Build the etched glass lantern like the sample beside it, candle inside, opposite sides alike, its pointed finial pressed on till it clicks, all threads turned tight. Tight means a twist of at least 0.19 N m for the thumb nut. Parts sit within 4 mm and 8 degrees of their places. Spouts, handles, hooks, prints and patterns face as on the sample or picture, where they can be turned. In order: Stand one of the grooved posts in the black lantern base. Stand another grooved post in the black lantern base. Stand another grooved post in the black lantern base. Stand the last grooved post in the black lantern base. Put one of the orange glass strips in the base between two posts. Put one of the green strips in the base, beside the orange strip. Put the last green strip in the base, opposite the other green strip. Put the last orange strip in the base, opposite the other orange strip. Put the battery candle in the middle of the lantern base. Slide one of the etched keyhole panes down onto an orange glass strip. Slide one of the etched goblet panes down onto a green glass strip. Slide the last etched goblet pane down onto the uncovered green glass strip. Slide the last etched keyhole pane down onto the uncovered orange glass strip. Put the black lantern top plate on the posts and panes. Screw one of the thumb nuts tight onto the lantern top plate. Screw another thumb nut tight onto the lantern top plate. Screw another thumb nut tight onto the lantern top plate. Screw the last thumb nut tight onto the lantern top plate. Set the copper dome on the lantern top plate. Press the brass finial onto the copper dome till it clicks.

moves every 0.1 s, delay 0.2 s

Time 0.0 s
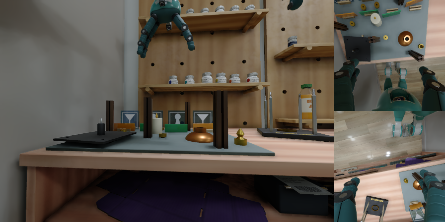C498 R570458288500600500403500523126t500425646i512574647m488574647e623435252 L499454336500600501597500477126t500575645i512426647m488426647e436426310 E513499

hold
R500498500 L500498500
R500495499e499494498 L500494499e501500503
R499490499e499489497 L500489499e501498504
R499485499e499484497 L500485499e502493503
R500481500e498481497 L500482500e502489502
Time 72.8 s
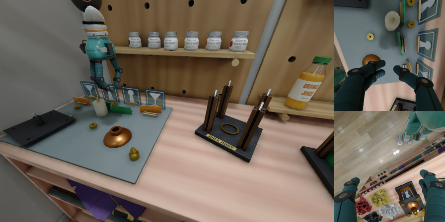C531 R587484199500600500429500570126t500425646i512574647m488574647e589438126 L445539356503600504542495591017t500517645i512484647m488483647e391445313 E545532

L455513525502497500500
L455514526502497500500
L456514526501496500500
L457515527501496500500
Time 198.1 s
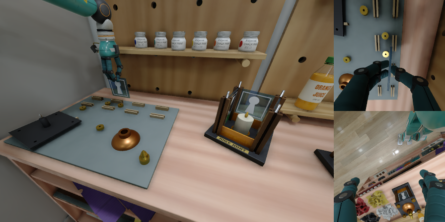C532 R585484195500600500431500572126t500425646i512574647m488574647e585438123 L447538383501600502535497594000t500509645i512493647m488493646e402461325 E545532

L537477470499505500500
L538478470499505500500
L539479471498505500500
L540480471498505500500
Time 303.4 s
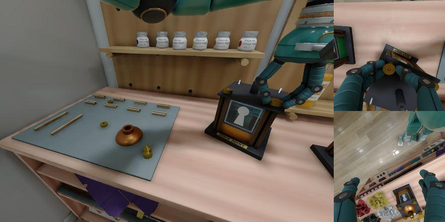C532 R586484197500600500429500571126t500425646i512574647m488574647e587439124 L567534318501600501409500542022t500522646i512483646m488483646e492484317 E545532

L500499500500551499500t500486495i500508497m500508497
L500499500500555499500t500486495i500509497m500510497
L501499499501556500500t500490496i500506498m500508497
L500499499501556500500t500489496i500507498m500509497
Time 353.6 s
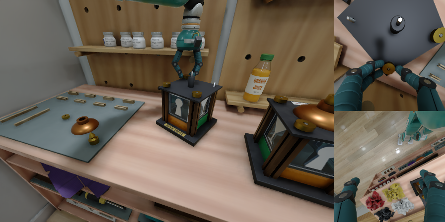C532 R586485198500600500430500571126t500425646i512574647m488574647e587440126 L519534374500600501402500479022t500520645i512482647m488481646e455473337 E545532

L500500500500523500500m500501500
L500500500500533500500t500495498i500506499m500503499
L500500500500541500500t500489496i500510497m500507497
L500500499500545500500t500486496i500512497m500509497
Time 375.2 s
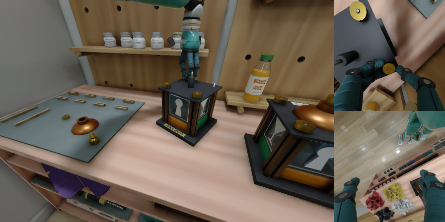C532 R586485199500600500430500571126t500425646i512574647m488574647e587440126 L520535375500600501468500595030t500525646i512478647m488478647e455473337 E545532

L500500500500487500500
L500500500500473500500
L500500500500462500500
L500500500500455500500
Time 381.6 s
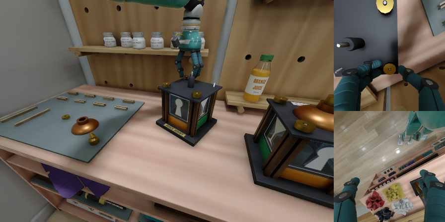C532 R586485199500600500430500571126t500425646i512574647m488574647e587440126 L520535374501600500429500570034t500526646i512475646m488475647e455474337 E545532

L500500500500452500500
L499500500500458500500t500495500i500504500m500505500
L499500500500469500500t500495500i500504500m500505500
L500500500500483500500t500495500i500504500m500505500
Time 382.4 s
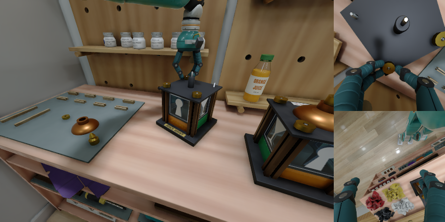C532 R586485198500600500430500571126t500425646i512574647m488574647e587440126 L519535375500600501402500480021t500521646i512482647m488482647e455474337 E545532

L500500500500539500500t500470486i500519492m500521491
L500500500500544500500t500471485i500522490m500521490
L501500499500546500500t500472485i500523490
L501499499500546500500t500472484i500524489m500521490
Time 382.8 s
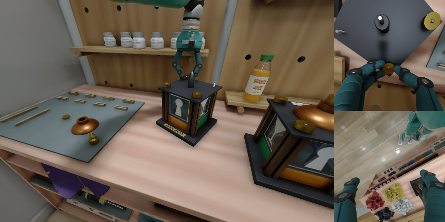C532 R586485199500600499430500571126t500425646i512574647m488574647e587440126 L519535375500600501404500527016t500517645i512482646m488485646e455474337 E545532

L500499499500546500500
L500499498500543500500
L500499498500536500500
L500499498499526500500
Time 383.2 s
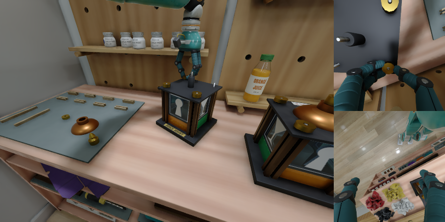C532 R586485199500600499430500571126t500425646i512574647m488574647e587440126 L520535375500600501441499581015t500516644i512483646m488486646e455474337 E545532

L499499498
L499499498500504500500
hold
hold
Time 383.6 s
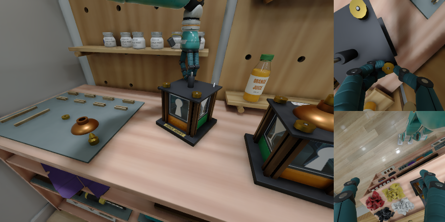C532 R586485199500600499430500571126t500425646i512574647m488574647e587440126 L520535375501600500466500594015t500516644i512483646m488487646e455474336 E545532

hold
Lt500485494i500513495m500510496
L498499498500500501500t500499500i500501500m500501500
L498499498500499501500t500501500i500499500m500499500
L498499498500498500500t500502500i500498500m500497500
Lt500502500i500496500m500496500
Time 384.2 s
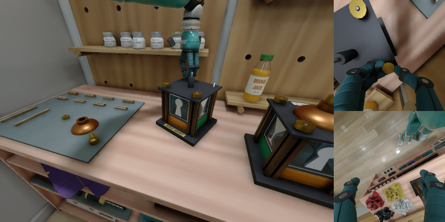C532 R586485198500600500430500571126t500425646i512574647m488574647e587440126 L520535375500600501466499594017t500518645i512481646m488486646e455474336 E545532

Lt500507499i500492500m500490500
Lt500508499m500488500
Lt500506500m500490500
Lm500496500
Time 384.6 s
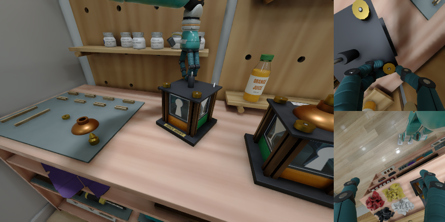C532 R586485198500600500430500571126t500425646i512574647m488574647e587440126 L520535374501600501464500593029t500524645i512476646m488479646e455474337 E545532

L500497500
L500490500
L496483499
L487478496500499501500
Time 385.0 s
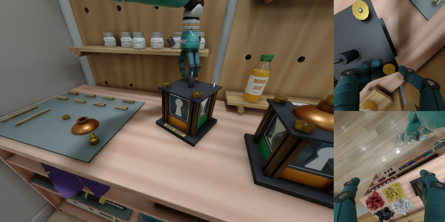C532 R586485199500600499430500571126t500425646i512574647m488574647e587440126 L519534374500600501464500593038t500528645i512473646m488472646e454473337 E545532

L474481491500497500500e469485503
L460491486499496500500
L449501482499495500500
L447505482499495500500
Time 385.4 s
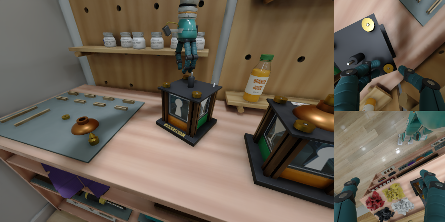C532 R586485198500600500430500571126t500425646i512574647m488574647e587440126 L512526372500600501462499592038t500528645i512473646m488472646e442468338 E545532

L447505483499495500500
L447507484499495500500
L447509486499495500500
L447510488500495500500
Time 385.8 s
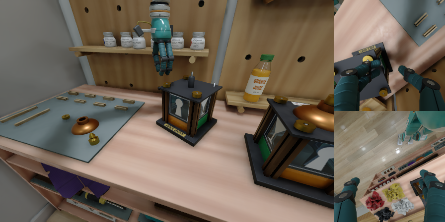C532 R586485198500600500430500571126t500425646i512574647m488574647e587440126 L489528364500600501455500589038t500528645i512473646m488472646e418463333 E545532

L447511489500495500500
L447513490499495500500
L447514492499495500500
L447516494500495501500
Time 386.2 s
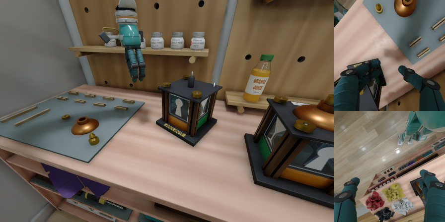C532 R586485198500600500430500571126t500425646i512574647m488574647e587440126 L469532360501600501449499586038t500528645i512473646m488472646e404457326 E545532

L447517495500496501500
L447518497500496500500
L447519499500495500500
L448521500500495500500
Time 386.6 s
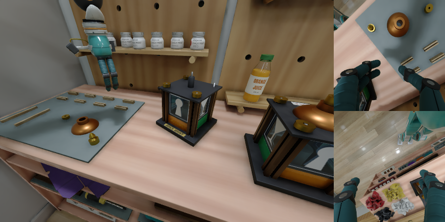C532 R586485199500600500430500571126t500425646i512574647m488574647e587440126 L443540357500600500443500582038t500528645i512473646m488472646e392445314 E545532

L449522501500495500500
L449523502500495500500
L449524503500496500500
L450525505500496500500
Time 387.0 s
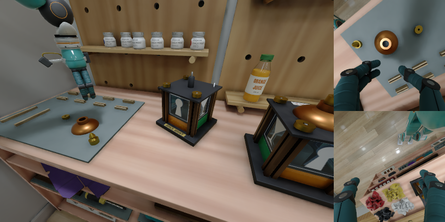C532 R586485199500600500430500571126t500425646i512574647m488574647e587440126 L421549357500600500437500578038t500528645i512473646m488472646e389442310 E545532

L452525505500496501500
L455523505500496501500
L464520504500497500500
L477516503500498500500
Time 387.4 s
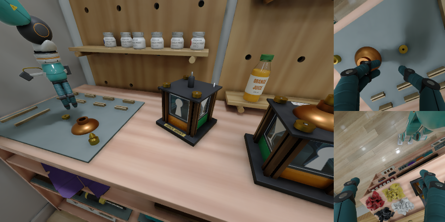C532 R586485199500600500430500571126t500425646i512574647m488574647e587440126 L400560359500600500433500574038t500528645i512473646m488472646e389445312 E545532

L490511501
L496505500
hold
hold
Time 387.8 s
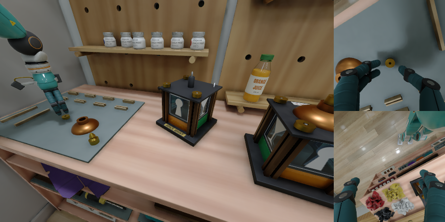C532 R586485199500600500430500571126t500425646i512574647m488574647e587440126 L392566360500600499431501572038t500528645i512473646m488473646e389449313 E545532

hold
L501504501
L502510501
L501515500
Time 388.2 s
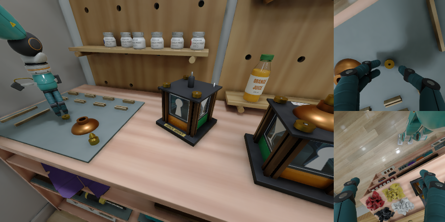C532 R586485198500600500430500571126t500425646i512574647m488574647e587440126 L391566360500600500431500572038t500528645i512473646m488473646e389450314 E545532

L500516500
L500515500501500500500
L500511500
L500506500
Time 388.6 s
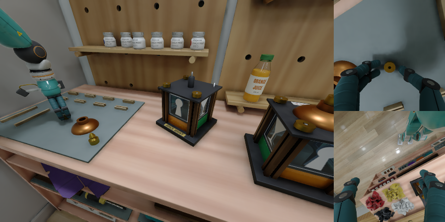C532 R586485199500600500430500571126t500425646i512574647m488574647e587440126 L392573360500600500431500572038t500528645i512473646m488473646e390454316 E545532

hold
hold
Lt500496500i500504500m500503500
Li500505500m500504500
Lt500496500m500504500
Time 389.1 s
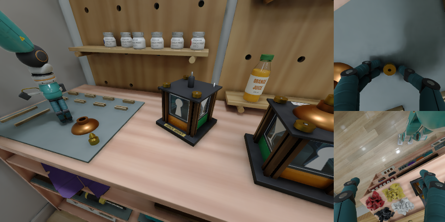C532 R586485198500600500430500571126t500425646i512574647m488574647e587440126 L392574360500600500431500572037t500528645i512474646m488473646e390455316 E545532

Lt500496500i500505500m500504500
Lt500496500i500505500m500504500
Lt500496500i500505500m500504500
Lt500496500i500505500m500504500
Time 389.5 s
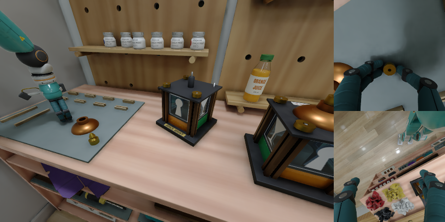C532 R586485198500600500430500571126t500425646i512574647m488574647e587440126 L392574360500600500431500572026t500522645i512480646m488478646e390455316 E545532

Lt500496500i500505500m500504500
Lt500501500i500505500m500504500
Lt500497499i500502499m500501500
Lt500490496i500506497m500505498
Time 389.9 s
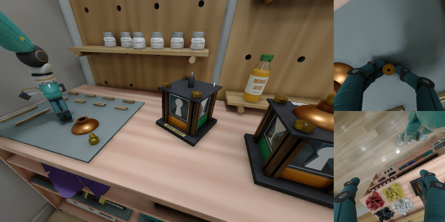C532 R586485198500600500430500571126t500425646i512574647m488574647e587440126 L392574360500600500431500572020t500520646i512484647m488481646e390455316 E545532

Lt500484494i500509496m500509497
Lt500484494i500511496m500511496
Lm500512496
Li500512496
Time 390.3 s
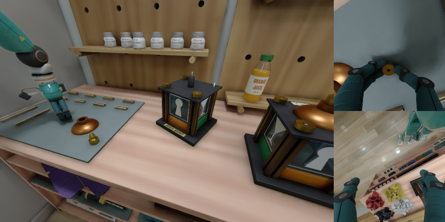C532 R586485199500600500430500571126t500425646i512574647m488574647e587440126 L392574360500600500431500572017t500518645i512485646m488482646e390455316 E545532

hold
hold
L501494500
L504487501500499500500
L515481506500497500500
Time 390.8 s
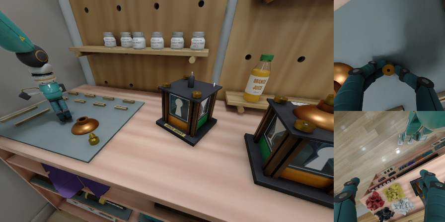C532 R586485199500600499430500571126t500425646i512574647m488574647e587440126 L392574360500600500431500572017t500517645i512485646m488482646e390455316 E545532

L529478510500496500500
L539475515500495500500
L543474516500494500500
L545475516499493500500
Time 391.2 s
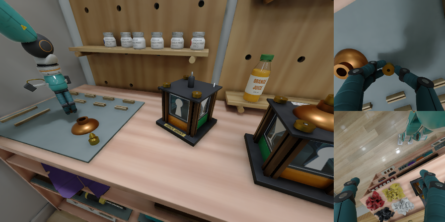C532 R586485199500600500430500571126t500425646i512574647m488574647e587440126 L400566363500600501428500569017t500517645i512485646m488482646e390451315 E545532

L545475515499493500500
L545475514500493500500
L546476513500493500500
L548477511500493500500
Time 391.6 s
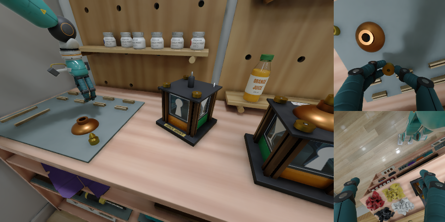C532 R586485199500600499430500571126t500425646i512574647m488574647e587440126 L422553370500600500420500560017t500517645i512485646m488482646e393451317 E545532

L548477510500493500500e516506514
L549478508500493499500
L550479507500493499500
L549479505500493500500
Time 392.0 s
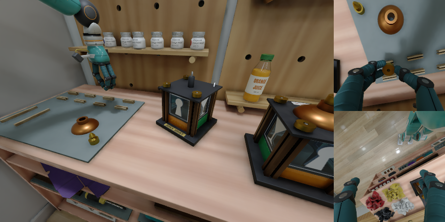C532 R586485199500600499430500571126t500425646i512574647m488574647e587440126 L442543375500600500414500552017t500517645i512485646m488482646e399454322 E545532

L550480503500493500500
L550482501500493500500
L551483499500492500500
L551484497500492500500
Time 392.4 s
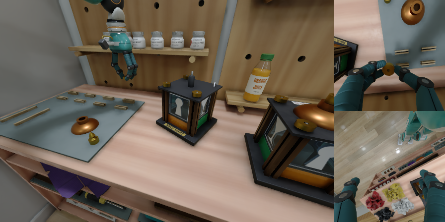C532 R586485199500600500430500571126t500425646i512574647m488574647e587440126 L464534376500600500409500542017t500517645i512485646m488482646e408458329 E545532

L551484495500493500500
L551486493500493500500
L552487491500492500500
L551489489500492500500
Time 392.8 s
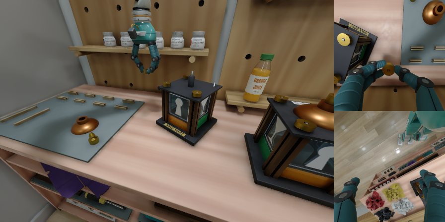C532 R586485199500600499430500571126t500425646i512574647m488574647e587440126 L485528374500600500405500531017t500517645i512485646m488482646e423461335 E545532

L551490487501492500500
L551491485501493500500e540500504
L550492483500493499500e541499502
L550494481500492499500
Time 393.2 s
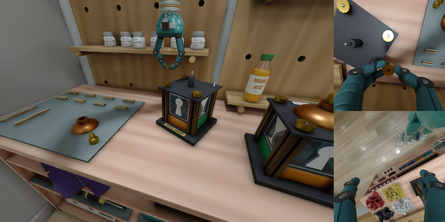C532 R586485199500600499430500571126t500425646i512574647m488574647e587440126 L507523368500600501402500520017t500517645i512485646m488482646e440462338 E545532

L549496480500492500500
L547497479500493500500
L544497480500494500500
L534502485500495500500
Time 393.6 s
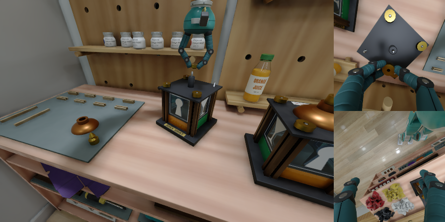C532 R586485199500600499430500571126t500425646i512574647m488574647e587440126 L529521360500600500400500509017t500517645i512485646m488482646e457463337 E545532

L523508490500496499500
L514512494i500511496m500513495
L508515496
L503515498500500500500
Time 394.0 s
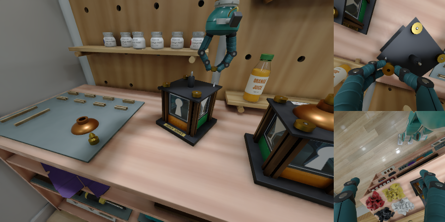C532 R586485199500600499430500571126t500425646i512574647m488574647e587440126 L540524355501600500400501503017t500517645i512485646m488482646e468465334 E545532

L501512500
L500507500
hold
hold
